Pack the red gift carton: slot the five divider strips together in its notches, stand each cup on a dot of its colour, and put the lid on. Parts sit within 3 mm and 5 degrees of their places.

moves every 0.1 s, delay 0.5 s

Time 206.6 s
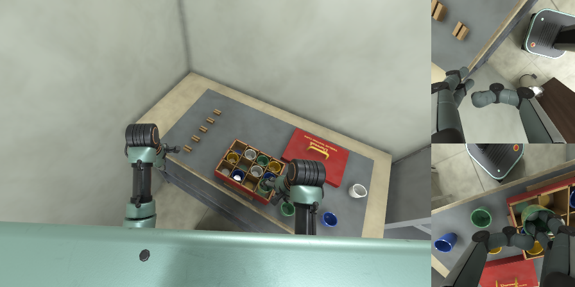C558 R559668295500600500433500574015t500526599i512567646m488547648e550630219 L450663326500600507513507401020t500475598i512434646m488441647e450632247

R502506499499500498500 Lt500500501
R502512499499500498500 Lt500501498
R501518498
R500521498
R500520498
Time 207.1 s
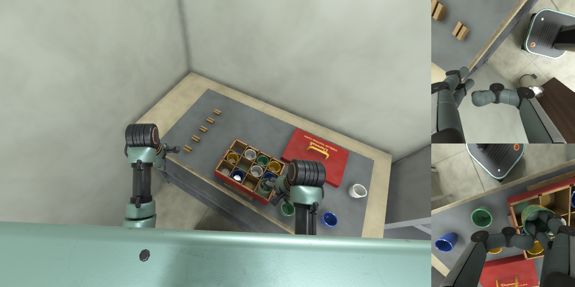C558 R559668295501600500433501574015t500526599i512567646m488547648e551630219 L450663326500600507513507401019t500474600i512434646m488441647e450632247

R500517499
R500512499
R500507499 Lt500500501
hold
R500500499 Lt500499501
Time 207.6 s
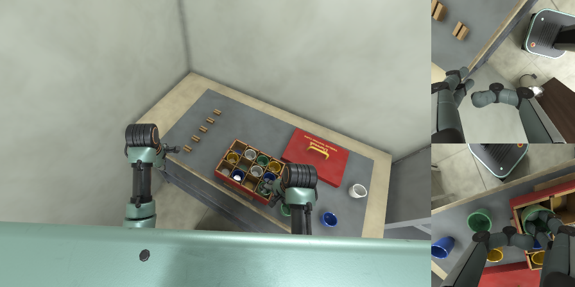C558 R560677295504600498433504574015t500526599i512567646m488547648e550629218 L450663325500600507513507401020t500475598i512434646m488441647e450632247

Lt500499502
hold
hold
Lt500501498
hold
hold
